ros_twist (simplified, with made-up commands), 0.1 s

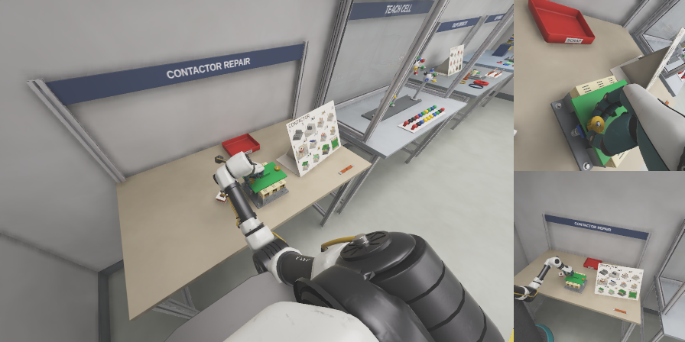R 512 -290 115, -1 0 -100, 58 -82 -1, 21, tips 17 29 124, 23 65 125, 6 65 125, -10 40 62, -21 40 56. Base. Head -32 46. Camera 60 -45 709, 59 -36 -72, -52 -85 0

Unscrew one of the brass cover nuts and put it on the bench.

twist: {linear: {x: 0.000, y: 0.000, z: 0.000}, angular: {x: -0.03, y: -0.07, z: 2.00}}
gripper: {position: 0.006}
thumb: {thumb_x: 0.000, thumb_y: 0.000, thumb_z: 0.000}
index: {index_x: 0.000, index_y: 0.000, index_z: 0.000}
middle: {middle_x: 0.000, middle_y: 0.000, middle_z: 0.000}
ring: {ring_x: 0.001, ring_y: -0.001, ring_z: -0.016}
little: {little_x: -0.005, little_y: -0.007, little_z: -0.015}
cmd_vel: {linear: {x: 0.000, y: 0.000}, angular: {z: 0.00}}
head: {pan: 0.00, tilt: 0.00}
